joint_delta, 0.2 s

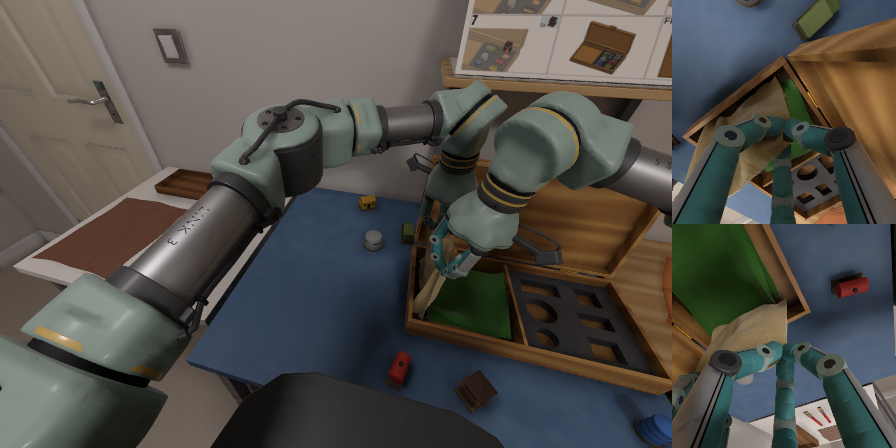R joints 96 32 -78 111 -116 112 103, 452 -84 172, 3 18 -98, -51 85 14, 0, tips 0 -10 147, 4 2 147, -6 5 146. L joints 102 -3 -95 59 -113 102 25, 585 -81 154, 12 -7 -99, 99 -9 12, 2, tips 0 8 146, 8 -2 145, -8 -7 147. Torso joints 260. Base. Head 15 40. Camera 109 22 525, 74 20 -65, 26 -97 0

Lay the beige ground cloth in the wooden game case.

R454578497523501464457512t500517490i477487483m519488486 L463466508496469439562505t500484491i480509487m521514485 B500500500
